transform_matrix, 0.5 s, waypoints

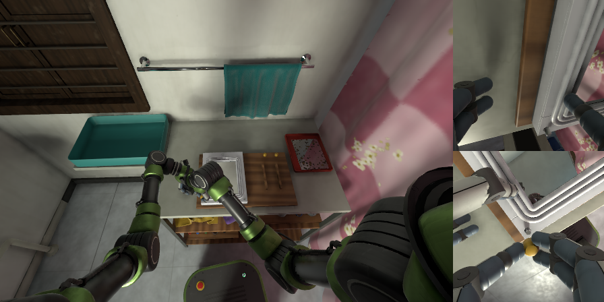R 443 25 878, -4 -6 -100, -60 -80 7, 7, tips 0 -12 144, 12 12 146, -12 11 146. L 509 46 820, -24 -32 -92, -12 -93 35, 80, tips 0 49 145, 12 -48 146, -12 -48 147. Base. Head -11 54. Camera 103 -14 1663, 57 -12 -81, -20 -98 0
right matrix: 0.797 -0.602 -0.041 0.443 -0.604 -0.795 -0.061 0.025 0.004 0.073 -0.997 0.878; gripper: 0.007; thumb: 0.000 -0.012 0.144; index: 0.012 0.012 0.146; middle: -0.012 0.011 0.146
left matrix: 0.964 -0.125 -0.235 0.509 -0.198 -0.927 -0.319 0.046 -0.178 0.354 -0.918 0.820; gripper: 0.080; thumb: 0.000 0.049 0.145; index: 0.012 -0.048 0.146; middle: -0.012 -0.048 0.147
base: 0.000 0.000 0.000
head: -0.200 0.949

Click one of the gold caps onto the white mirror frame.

right matrix: 0.797 -0.602 -0.041 0.445 -0.603 -0.795 -0.060 0.024 0.003 0.073 -0.997 0.861; gripper: 0.000; thumb: 0.000 0.001 0.138; index: 0.012 0.002 0.141; middle: -0.012 0.001 0.142
left matrix: 0.964 -0.120 -0.235 0.508 -0.188 -0.938 -0.292 0.048 -0.186 0.326 -0.927 0.813; gripper: 0.066; thumb: 0.000 0.036 0.146
